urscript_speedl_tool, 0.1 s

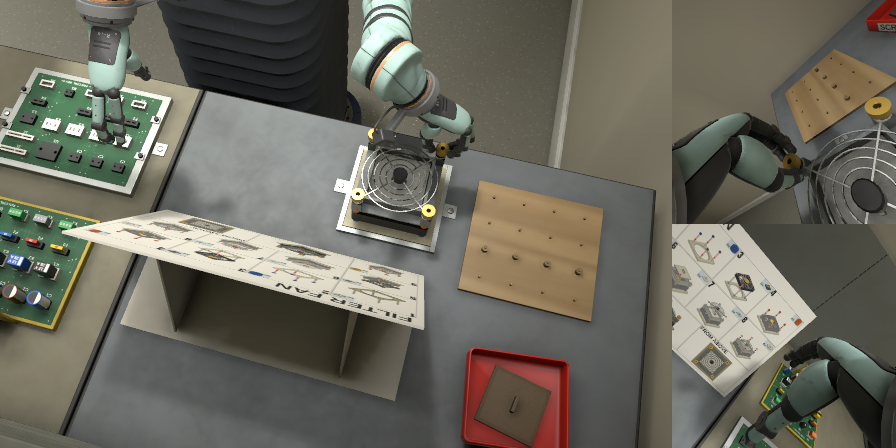R -264 689 460, 0 100 0, -25 0 -97, 81, tips 13 -10 103, 18 89 104, 3 90 105. L 157 834 480, 0 100 -1, -100 0 5, 17, tips 12 -24 105, 21 -53 105, 6 -53 105. Base. Camera 933, 0 92 39, 100 0 0

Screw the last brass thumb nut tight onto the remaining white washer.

speedl(in_tool([0.003, -0.001, -0.001, 0.00, 0.00, 0.00]), a=5) # right
rq_move(0) # right
set_thumb([0.000, 0.000, 0.000]) # right
set_index([0.000, 0.000, 0.000]) # right
set_middle([0.000, 0.000, 0.000]) # right
speedl(in_tool([0.000, 0.000, 0.000, -0.01, 0.00, -0.04]), a=5) # left
rq_move(209) # left
set_thumb([-0.002, -0.033, -0.005]) # left
set_index([0.000, 0.000, 0.000]) # left
set_middle([0.000, 0.000, 0.000]) # left
set_base([0.000, 0.000, 0.00])
